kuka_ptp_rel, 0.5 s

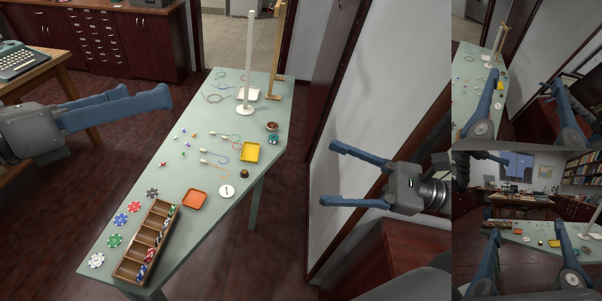R joints -54 38 49 128 -57 63 -113, 328 -358 236, 67 74 -7, 73 -63 26, 124. L joints 50 38 -31 140 -131 63 23, 433 -12 437, 41 -90 -13, -83 -43 36, 124. Camera 96 -28 629, 67 -24 -70, -35 -94 0

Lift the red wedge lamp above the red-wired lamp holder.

R: PTP_REL {A1 5.30, A2 -1.31, A3 -3.91, A4 1.77, A5 -6.34, A6 -3.87, A7 -0.62}
R: GRIP(110.0)
L: PTP_REL {A1 1.89, A2 0.71, A3 -2.74, A4 -3.15, A5 2.09, A6 0.87, A7 -4.30}
L: GRIP(110.0)
